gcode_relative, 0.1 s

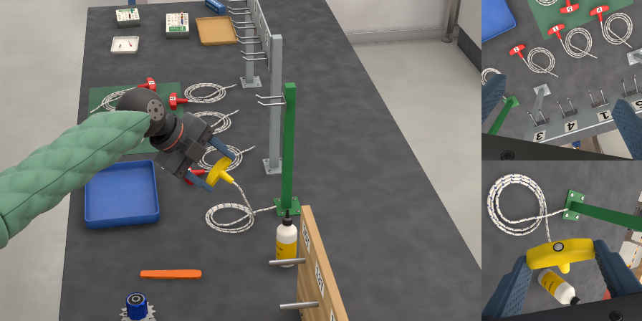R 815 369 143, 45 49 -75, 26 73 63, 64. L 588 649 459, 0 0 -100, 0 100 0, 110. Camera 1405 -657 968, -39 73 -56, 89 46 -1

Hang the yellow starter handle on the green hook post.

T1 G91 G1 X-0.1 Y4.9 Z11.6 A4.9 B3.7 C-6.8 S53.8
T2 G91 G1 X0.1 Y-0.1 Z0.0
